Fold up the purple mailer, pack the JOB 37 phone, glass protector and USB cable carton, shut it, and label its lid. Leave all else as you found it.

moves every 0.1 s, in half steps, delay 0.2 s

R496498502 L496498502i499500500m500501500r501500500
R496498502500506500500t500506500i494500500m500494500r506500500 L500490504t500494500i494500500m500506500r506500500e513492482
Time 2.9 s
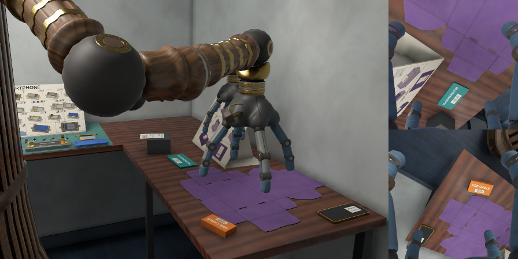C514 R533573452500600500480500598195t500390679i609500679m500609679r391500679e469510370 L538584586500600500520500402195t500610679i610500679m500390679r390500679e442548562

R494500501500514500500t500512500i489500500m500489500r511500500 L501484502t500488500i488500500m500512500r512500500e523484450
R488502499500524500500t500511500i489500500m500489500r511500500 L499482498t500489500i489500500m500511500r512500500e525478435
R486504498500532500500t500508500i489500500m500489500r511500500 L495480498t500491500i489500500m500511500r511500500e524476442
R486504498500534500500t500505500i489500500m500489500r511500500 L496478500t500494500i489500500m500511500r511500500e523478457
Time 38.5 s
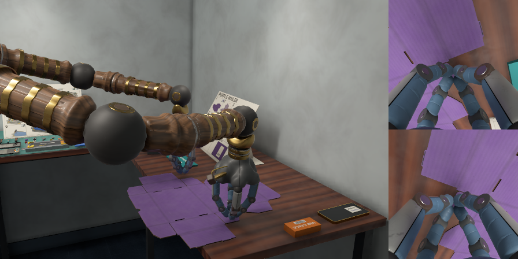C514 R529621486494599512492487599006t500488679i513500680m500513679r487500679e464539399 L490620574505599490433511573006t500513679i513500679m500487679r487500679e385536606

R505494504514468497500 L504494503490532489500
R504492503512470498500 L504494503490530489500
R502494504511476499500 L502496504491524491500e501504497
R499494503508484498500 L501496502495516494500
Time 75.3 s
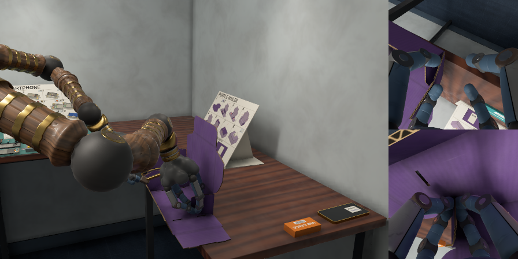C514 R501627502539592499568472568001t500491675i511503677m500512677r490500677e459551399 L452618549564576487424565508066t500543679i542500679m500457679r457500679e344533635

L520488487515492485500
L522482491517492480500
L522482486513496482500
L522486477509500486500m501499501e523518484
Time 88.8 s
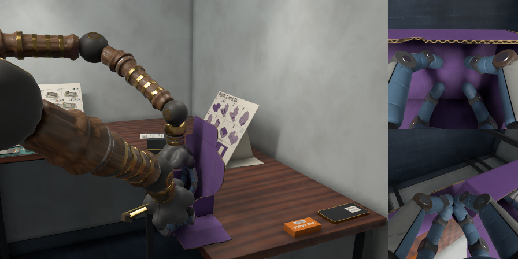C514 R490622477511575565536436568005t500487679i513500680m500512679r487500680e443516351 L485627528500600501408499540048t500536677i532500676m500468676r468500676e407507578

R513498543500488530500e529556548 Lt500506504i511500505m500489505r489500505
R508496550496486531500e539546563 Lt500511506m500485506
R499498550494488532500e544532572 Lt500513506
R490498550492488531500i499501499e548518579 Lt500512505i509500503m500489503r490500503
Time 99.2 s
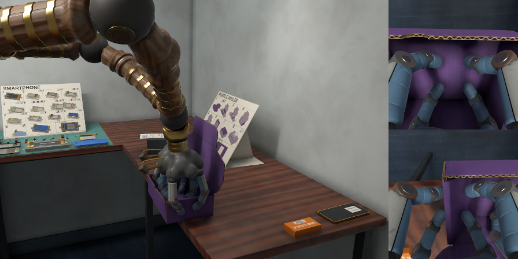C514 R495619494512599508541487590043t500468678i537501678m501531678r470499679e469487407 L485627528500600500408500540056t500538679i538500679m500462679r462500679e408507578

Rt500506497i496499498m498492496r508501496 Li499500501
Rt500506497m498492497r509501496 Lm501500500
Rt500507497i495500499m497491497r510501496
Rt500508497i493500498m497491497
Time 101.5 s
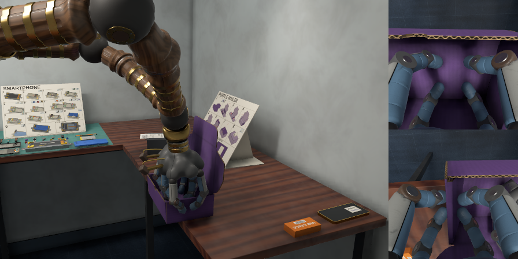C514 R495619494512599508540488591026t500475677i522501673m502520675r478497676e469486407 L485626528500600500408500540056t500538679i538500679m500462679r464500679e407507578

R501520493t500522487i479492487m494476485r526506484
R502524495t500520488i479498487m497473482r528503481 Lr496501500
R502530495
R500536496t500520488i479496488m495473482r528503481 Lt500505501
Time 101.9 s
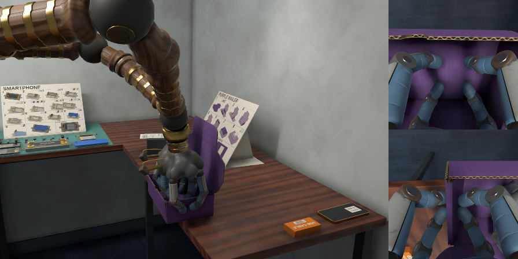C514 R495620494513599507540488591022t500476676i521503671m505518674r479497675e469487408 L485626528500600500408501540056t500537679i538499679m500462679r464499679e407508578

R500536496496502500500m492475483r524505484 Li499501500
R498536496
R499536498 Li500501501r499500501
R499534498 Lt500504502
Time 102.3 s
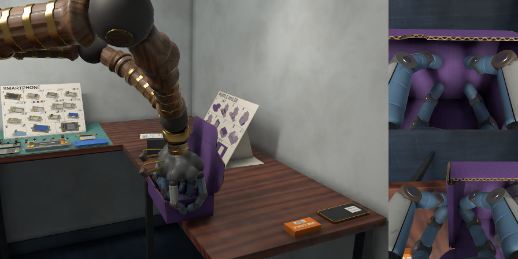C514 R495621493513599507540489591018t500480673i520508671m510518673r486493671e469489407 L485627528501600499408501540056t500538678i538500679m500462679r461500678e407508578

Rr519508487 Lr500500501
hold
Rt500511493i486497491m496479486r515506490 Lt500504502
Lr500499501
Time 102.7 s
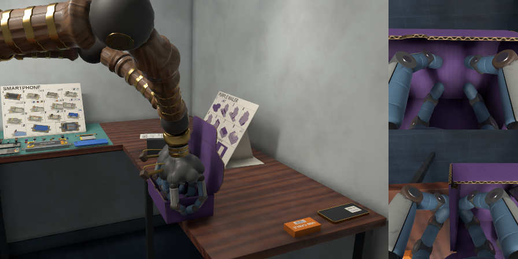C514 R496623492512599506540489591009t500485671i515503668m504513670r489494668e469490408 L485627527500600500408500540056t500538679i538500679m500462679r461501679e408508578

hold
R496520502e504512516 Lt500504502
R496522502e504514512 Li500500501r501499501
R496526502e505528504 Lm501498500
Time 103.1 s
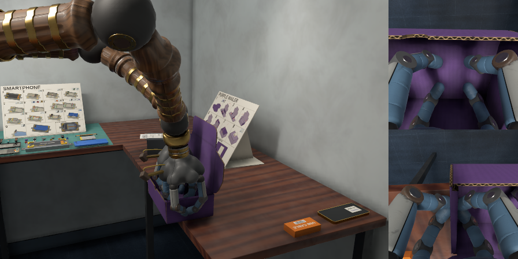C514 R496624492513599505540490591009t500485671i515503668m504513670r489494668e469489409 L485626528500600500408500540056t500538679i538500679m500462679r461501679e408508578

R496528502e504538495
R496528502e504544495
R497524504e503538494 Li501500501m500501500
Re503530496
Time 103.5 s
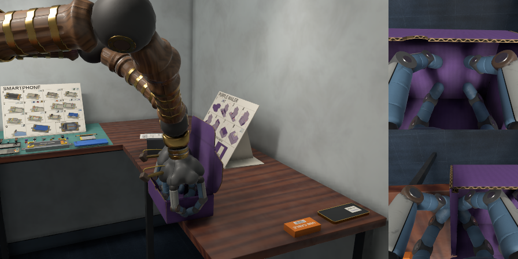C514 R496625492513599505540490591008t500485671i515503668m504513670r489494668e470493408 L485626528500600500408500540057t500538679i538500679m501461679r461500679e408508578

Lr501499500
Lr502499500
hold
Lm499500500
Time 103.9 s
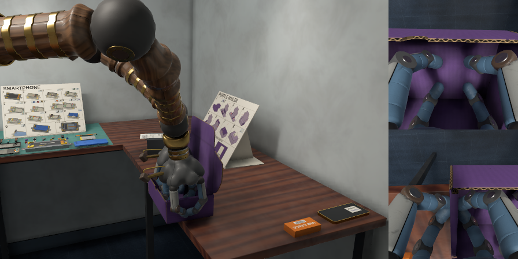C514 R496625492513599505540490591008t500485671i515503668m504513670r489494668e470494406 L485626528500600500408500540056t500538679i538500679m500462679r461500679e408508578

hold
L495522503
R496518502 L492514502i501501501
R496512502 L492504502t500505502
R496506502e502514504 L494482501r502500500e499484503
R495502503e502506504 L493458499e496470505
R495500503 L493426499t500499499r500501500e494452510
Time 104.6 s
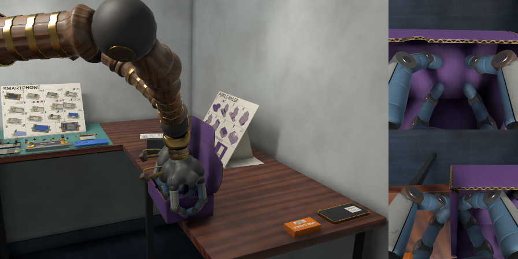C514 R496625493512599505540490591008t500484671i515503668m504513671r490494668e470494406 L485625528500600500408500540060t500541680i538500680m500462679r463499679e407506579

R496498502 L491410505t500493498i496499499m500503500r502501500e489446514
L485412519497500499500t500492497i493499497m500505498r505500498e480452531
R497500504 L474426536495500498500t500486495i482499493m500515494r516500493e469462550
R505500513t500507497i492497496m496486491r510506495 L462444561492500497500t500498499i496500499m500503499r504500499e452466572
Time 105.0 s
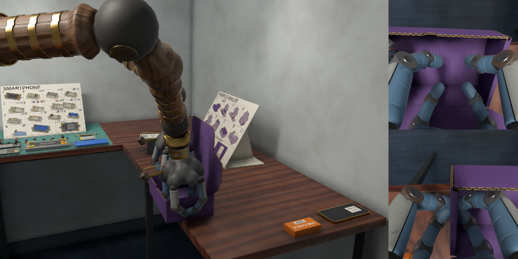C514 R496624493512599505540490591009t500484671i515503669m504513671r489494669e470493406 L483608529501600500408501540053t500536679i536500679m500464678r465500679e404493584

R510500524t500504498i496497498m496490494r506506497 L451460579489500497500t500493497i490500496m500511496r511500496e441474585
R517500536499498498500 L448470590487498496500t500505503i508500504m500494504r492500504e430482591
R521500545t500507496i492497496m496486491r510506494 L446472591487498496500e423488590
R525500548500498500500t500506497i493497497m496488492r508506495 L443472590487498496500e418492585
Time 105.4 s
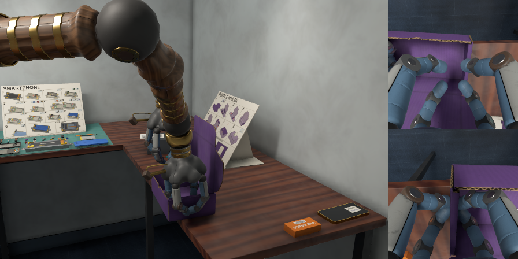C514 R498624497513599505540490591010t500484672i516503669m504513671r489494669e470495410 L474598545505600493408507539037t500530676i526500675m500473675r474500675e390484602

R527500547500496500500i495497497m496489493r507506496 L443470590487498496500e414498581
R527500547i494497496m496488492r508506495 L445472589487498496500e413506575
R522502543i494498496m497489493r508504495 L448472586487498498500e414506565
R517500532502498499500t500502499i498499499m499496498r503501499 L456478570489498497500e427510551
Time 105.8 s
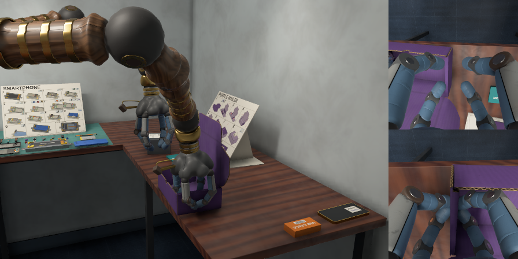C514 R504624508512599505538491592009t500484672i516503669m504513671r489494669e472498419 L462591565509598483408515536049t500535679i534500679m500466679r466500679e370481621

R510500524t500499500i500500501m500501500r499500500 L466484552492498497500e446510535
R506498512t500499500i501500500m500501500r499500500 L481492528496500500500
Rt500498500i502500500m500502500r498501500 L495496507
R502498499t500498500i502500500m500502500r498501500
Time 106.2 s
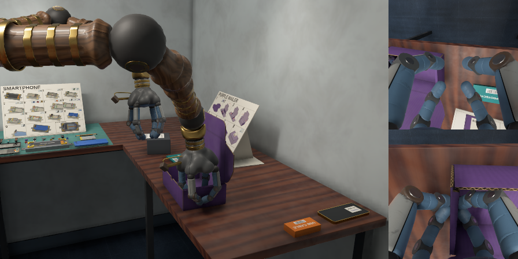C514 R507624514512599505537491592013t500482673i517503670m504515672r488493670e472500423 L455587577511597477408519535049t500535679i534500679m500466679r466500679e357481629

R499496498t500490502i512499504m498513503r486503504
Rt500487504i518498507m497520505r478505507
R497492499t500487504i519498507m497518505r480505507
R499474498t500491503i514498505m498511504r488503505
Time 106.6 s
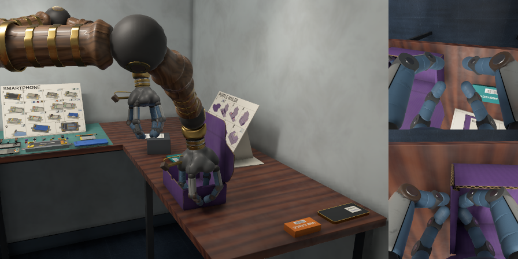C514 R508624514512599506537490592033t500473675i527502674m503526675r476496674e472500423 L455587576511597477408519535049t500535679i534500679m500466679r466500679e357482629

R499454498t500495502i507499503
R498432496i501499501m499502501r498501501e497462499
R496418497t500499501i498500501
R498420501i497500500
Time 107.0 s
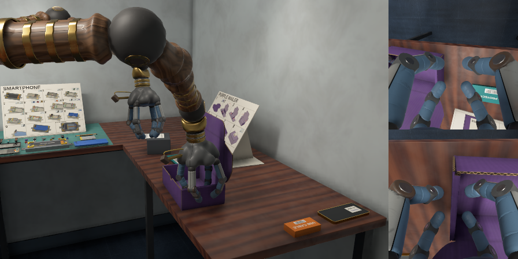C514 R508615513513599506537490592053t500464678i540500679m501536678r464500678e471494421 L455587576511597477408518535049t500535679i534500679m500466679r466500679e357481629

R497438499
R500466500
hold
R497500499
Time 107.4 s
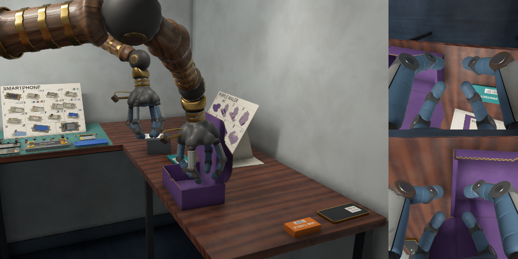C514 R508601513513599506537490592054t500463679i537500679m500537679r463500678e470486419 L455587576511597477408518535049t500535679i534500679m500466679r466500679e357482629

hold
hold
hold
R496498497
Re501500511
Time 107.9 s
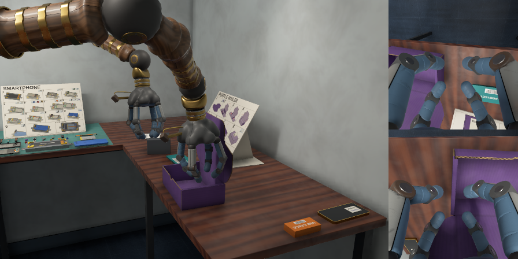C514 R508601513512599506537490592054t500463679i537500679m500537679r463500678e470487419 L455587576511597477408518535049t500535679i534500679m500466679r466500679e357481629

hold
hold
hold
hold
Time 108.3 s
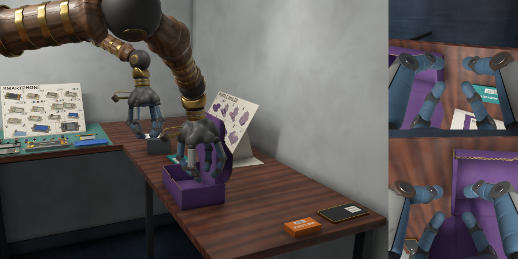C514 R507601513512599506537490592054t500463679i537500679m500537679r463500678e470485419 L455588576511597477408518535049t500535679i534500679m500466679r466500679e357481629

R493498474500506500500t500494500i505500500m500506500r494500500 L487504514503500501500t500505500i505500500m500495500r495500500
R488500447498512501500t500489500i511500500m500511500r488500500 L475512534505502502500t500510500i511500500m500489500r489500500
R487500423499518503500t500484500i516500500m500516500r484500500 L462516549508504503500t500515500i515500500m500484500r485500500e482502509
R487502410500524504500t500483500i518500500m500518500r482500500e488490438 L455520557512504505500t500517500i518500500m500482500r482500500e481494507
R496504405501530506500t500483500i518500500m500518500r482500500e488492438 L450524564513504504500t500517500i518500500m500482500r482500500e480496508
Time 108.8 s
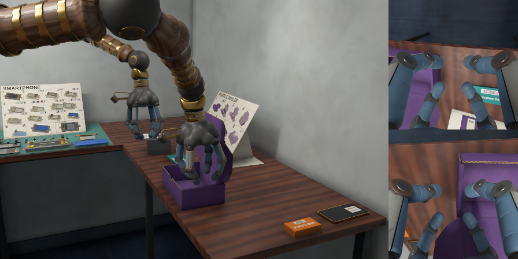C514 R506601506512599504543491590069t500455679i544500679m500544679r456500678e469483411 L452590582510597479408517536063t500542679i541500679m500459679r459500679e353481631

R508506410501532506500t500484500i517500500m500518500r482500500e489500445 L451526566513504504500t500517500i519500500m500482500r481500500e478498509
R522506421501534506500i512500500e491508457 L450526569514504506500t500516500i517500500m500483500r483500500e480502510
R531508434499534507500 L449526567513504507500e481500507
R541508445498534505500 L451526566512504505500e481498507
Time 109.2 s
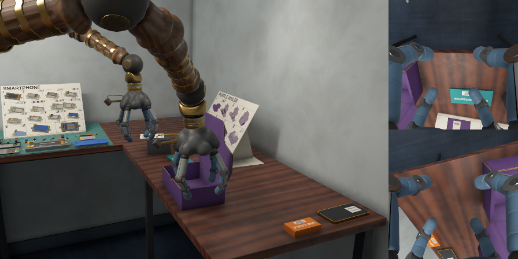C514 R506603486509600503562492578112t500434679i565500679m500566679r434500679e465481397 L441595596506599489409510540107t500564679i563500679m500437679r437500679e347479634

R549508456498534505500 L455524562513504504500e483500507
R557506466500534504500 L460518553512502505500e487500505
R560508476500534504500 L470512538509502504500e495502503
R562508481500534504500 L483506520e503506501
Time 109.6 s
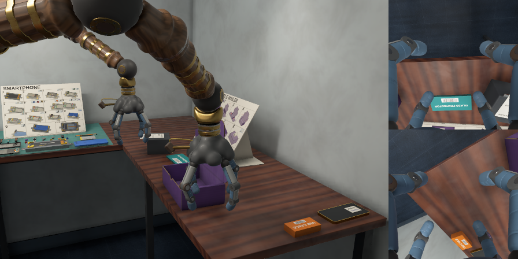C514 R516605474505600501581496558119t500431679i569500679m500570679r430500678e465485394 L431601611502600498410503544123t500572679i571500679m500429679r429500679e341478635

R562508488500532504500 Le506506499
R550506492499526503500
R537502497498520501500
R519500497500510500500 L497498499
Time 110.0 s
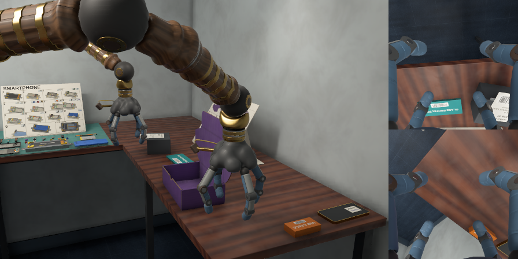C514 R530607471500600500593500536119t500431679i569500679m500570679r430500678e468492399 L428603615500600500410500544123t500572679i571500679m500429679r429500679e341478636

R504498498
hold
hold
hold
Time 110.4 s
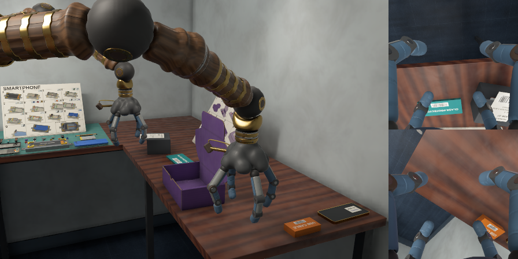C514 R534607470499600500595501530119t500431679i569500679m500570679r430500678e468493400 L428602615500600501410500544123t500572679i571500679m500429679r429500679e341477635

hold
L500500500
L500500500
hold
hold
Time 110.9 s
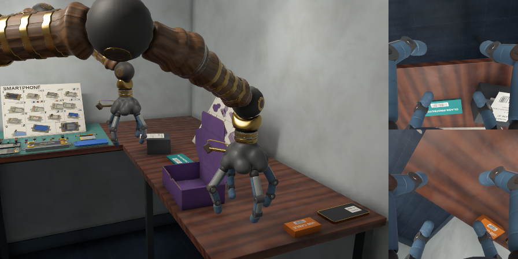C514 R534607470500600500595500530119t500431679i569500679m500570679r430500678e468493400 L429603615500600500410500544123t500572679i571500679m500429679r429500679e341478635

B501499500
B506495502
B512490505
B519485507
B525480509
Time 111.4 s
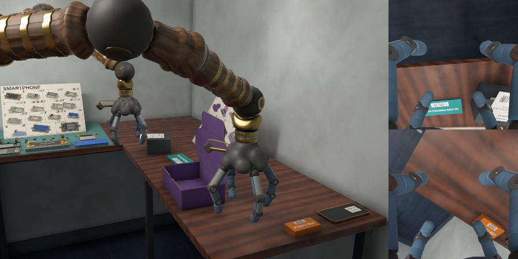C514 R535606471500600500595500531119t500431679i569500679m500570679r430500678e472493401 L430602615501600500410500544123t500572679i571500679m500429679r429500679e343478635

B530476511
B534473512
B537471513
B539469515
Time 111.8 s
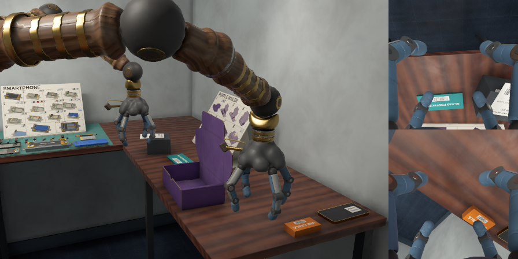C514 R550607475500600500594500533119t500431679i570500679m500570679r430500678e490493403 L440603616500600500409500541123t500572679i571500679m500429679r429500679e354478633

B541467516
B541467515
B540468515
B539470514
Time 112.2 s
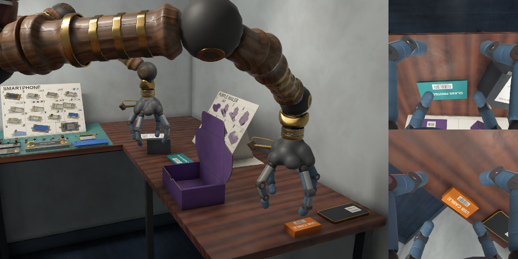C514 R572607481500600500593500538119t500431679i569500679m500570679r430500678e516493407 L456603617500600501407500537123t500572679i571500679m500429679r429500679e368478630

B536472514
B532474512
B528478510
B523482508
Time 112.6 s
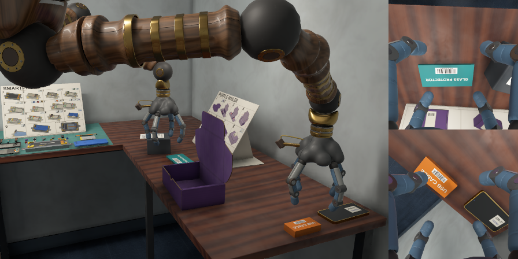C514 R591607487500600500591500541119t500431679i569500679m500570679r430500678e533493410 L469603619500600501406500533123t500572679i571500679m500429679r429500679e379478629

B516487506
B510492504
hold
hold
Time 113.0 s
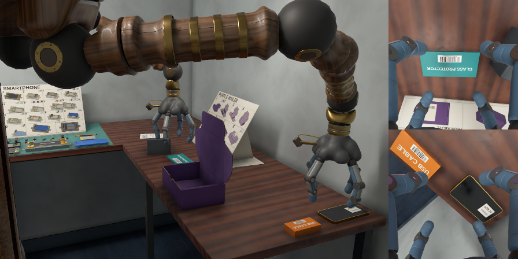C514 R604608492499600500590501544119t500431679i570500679m500570679r430500678e549493413 L479603620500600501405500531123t500572679i571500679m500429679r429500679e388478628

hold
hold
hold
hold
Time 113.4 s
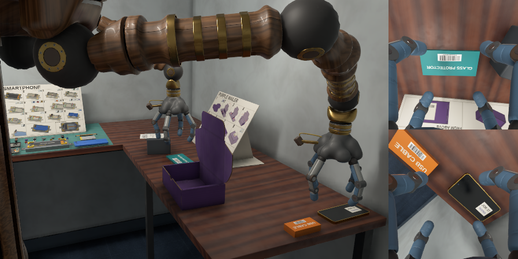C514 R603607493500600500590500544119t500431679i570500679m500570679r430500678e549493414 L478602621500600501405500531123t500572679i571500679m500429679r429500679e388478628

hold
hold
hold
hold
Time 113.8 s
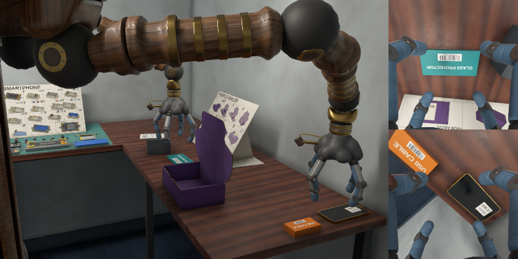C514 R604607493500600500590500544119t500431679i570500679m500570679r430500678e549493414 L479603621500600500405500531123t500572679i571500679m500429679r429500679e389478628

R502500504500508500500
R508504507500516500500
R513508511500524500500
R515510512500528500500
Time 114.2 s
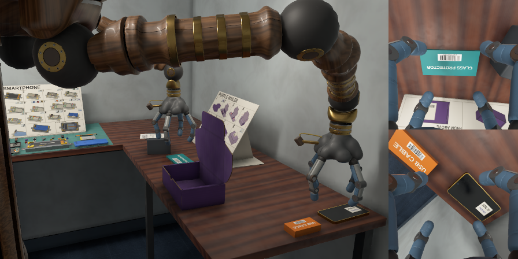C514 R604607493500600500592500540119t500431679i570500679m500570679r430500678e549494415 L478603621500600501405500531123t500572679i571500679m500429679r429500679e389478628

R518508513500530500500
R519508515499532498500e501518538
R517508516501534497500e503516541
R517508516502532499500e501520538
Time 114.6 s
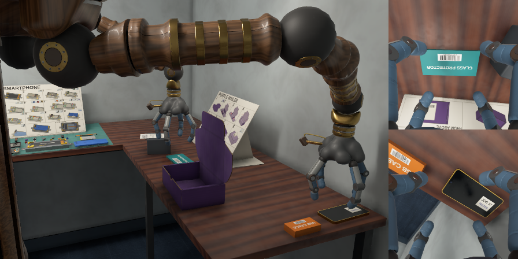C514 R609610496499600500598501519119t500431679i570500679m500570679r430500678e550497421 L479603621500600501405500531123t500572679i571500679m500429679r429500679e389478628

R519510515500532500500
R519510515499532498500
R519508515499532498500
R519508515501530497500
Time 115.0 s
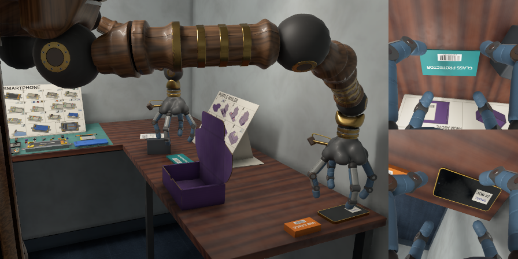C514 R613612500499600500600501493119t500431679i570500679m500570679r430500678e550501428 L478603621500600501405500531123t500572679i571500679m500429679r429500679e388478628

R516514514501528497500
R512520510500522500500
R505524506500514500500
R503522501e497524524
